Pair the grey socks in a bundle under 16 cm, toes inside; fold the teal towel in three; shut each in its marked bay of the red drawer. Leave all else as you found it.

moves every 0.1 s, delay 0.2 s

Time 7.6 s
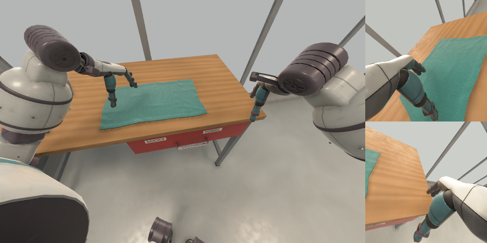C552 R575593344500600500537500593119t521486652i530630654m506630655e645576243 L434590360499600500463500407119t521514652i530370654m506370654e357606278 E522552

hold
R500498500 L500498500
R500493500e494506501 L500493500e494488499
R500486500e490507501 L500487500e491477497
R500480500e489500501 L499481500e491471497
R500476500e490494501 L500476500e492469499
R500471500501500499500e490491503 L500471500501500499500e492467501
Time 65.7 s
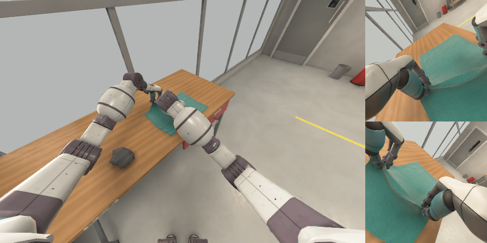C548 R491646390500600500546500589000t519545654i530563655m507565655e561634296 L453647427500600500437500422000t521456654i530436655m507436654e400614305 E500549

hold
hold
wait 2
R502491499502499499500e506496504 L501491498501499499500
R504480499503498497500 L502480497503498497500
R507466499505497495500 L503467495505497496500
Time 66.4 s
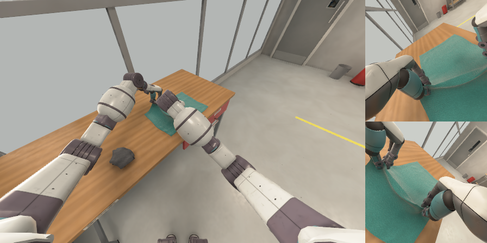C548 R491645389501600501546499589000t519545654i530563655m507565655e562634296 L453646427501600500437501422000t521456654i530436655m507436654e400614304 E500549

R508459498506497494500 L504460493506497494500
R512453499507496494500e514484516 L505453492507496494500
R515451500507494494500e519481517 L508451491507494493500
R521452501507492494500e525481514 L512453489507492494500
R525455501507491494500e530483511 L515455486507491494500
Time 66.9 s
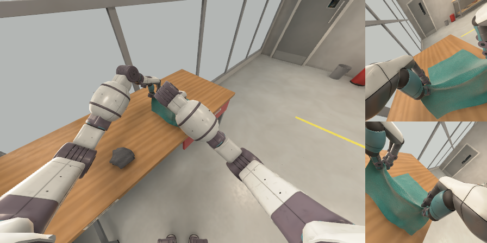C548 R498620390511598515537482591000t519545654i530564655m507566655e569627304 L457621424511598514446518418000t520456654i530436655m507436655e395615301 E500549

R530457501507489495500e536483507 L519458483507490495500t506459482
R533460501506488495500e540484502 L521460482507488495500
R536460502506487496500e544484498 L524460481507487496500
R538462503506486497500e547484494 L526463480507486497500m500513493
R540465503506485497500e551485490 L529467478506486497500
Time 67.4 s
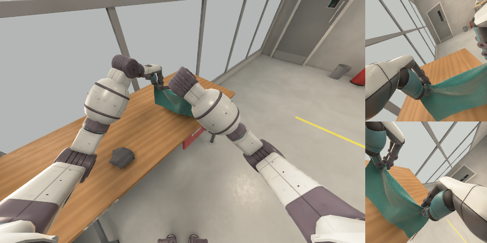C548 R513600391515595529517469593000t520545654i530564655m507565655e588618307 L466600416515595529464532412000t520455654i530435656m507435655e397619298 E500549

R542466504507484498500t506540482e553484485 L531467477506485498500
R544469505506484499500e555484479 L534470475506483499500
R544472505505483499500 L537472475505483499500
R543477505505483500500 L537477475504483500500
R539482506504484500500 L535483477503484500500
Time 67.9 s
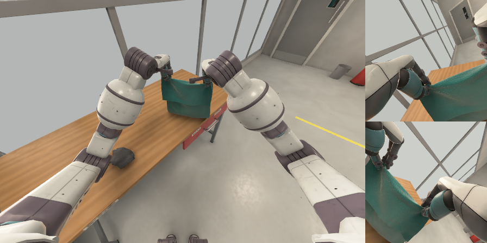C548 R535582394509590543488458590000t520546654i530564656m507565655e615609298 L483583404509590543492544410000t519455654i530435656m507435655e412623302 E500549

R531487505503487501500m500487493 L528488482502487501500
R521491504502491501500 L519491488501491501500
R510496503 L509497495
Rt506540482 L502500499
Rm502487493 L499501500500500501500
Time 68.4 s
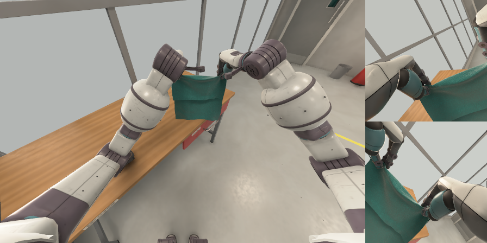C548 R548575396500588548471454584000t520546654i530565656m505565655e631603288 L495576396501588548510547412000t518455654i530435656m507435655e427623307 E500549

hold
R501500499500499500500
hold
hold
hold
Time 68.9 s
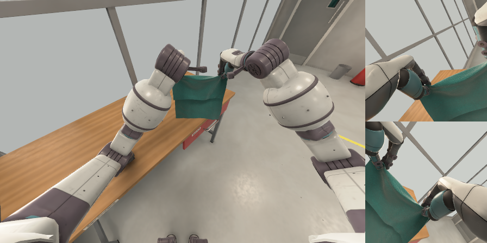C548 R548575396500588548471454584000t521546654i530565656m507565655e631602288 L495576396500588548509548413000t518455654i530435656m507435655e428623307 E500549

hold
hold
hold
L500500500 B500498502
B500495504
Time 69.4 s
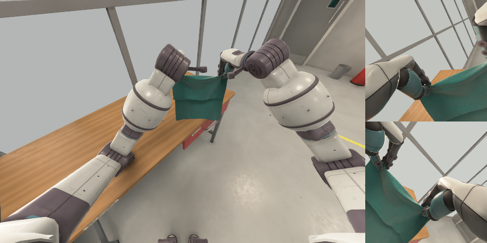C548 R548575396500588548471454584000t521546654i530565656m507565655e632602288 L495576396500588548509547412000t518455654i530435656m507435655e428623307 E500549

B499493505
B499491506
B499488508
B499486510
B499484512
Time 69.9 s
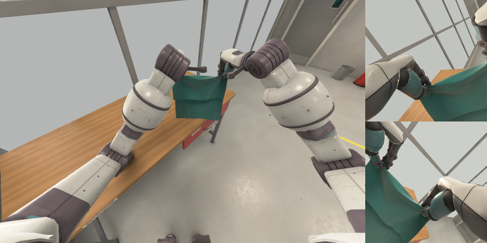C548 R548575396500588548471454584000t521546654i530565656m507565655e632603288 L495576396500588548509547412000t518455654i530435655m507435655e428623307 E500549

B499482513
B499480515
B498478516
B498476518
B498474519
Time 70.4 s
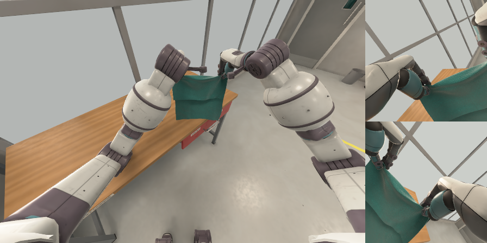C548 R548575396500588548471454584000t521546654i530565656m507565655e631602287 L495576396500588548509547412000t518455654i530436655m507435655e427623307 E500549

B498472520
B498471521
L501500500500499500500 B498469522
L500500500 B498468524
B498466525
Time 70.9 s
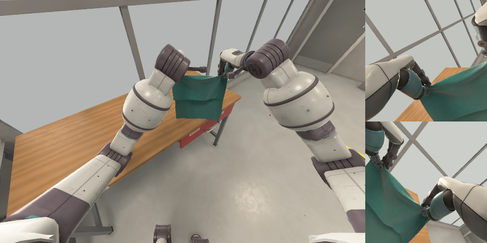C548 R548575396500588548471454584000t521546654i530565656m507565655e632602288 L495576396500588548510547413000t518455654i530436655m507435655e428623307 E500549

B498465526
B498464526
B498463527
B498461528
B497460528
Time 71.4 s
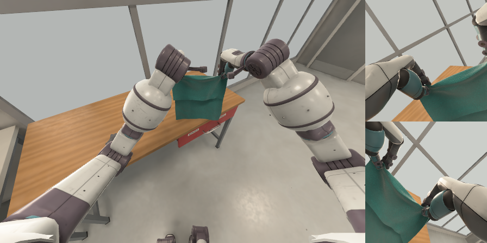C548 R548575396500588548471454584000t521546654i530565656m507565655e630603287 L495576396500588548510547413000t518455654i530436655m507435655e427623308 E500549

B497460529
B498460529
B498459530
Li498528487 B498459530
B498459530
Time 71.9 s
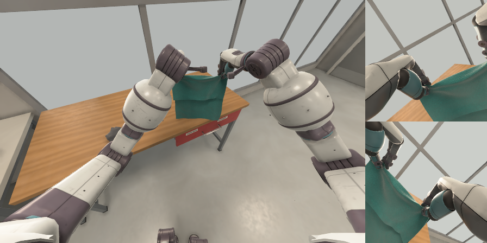C548 R548575396500588548471454584000t522546654i530565656m507565655e630602287 L495576396500588548510548413000t518455654i530436655m507434655e427623308 E500549

B497459530
R500500500 Lt509459482 B497459530
B498459530
B498459529
B497459529
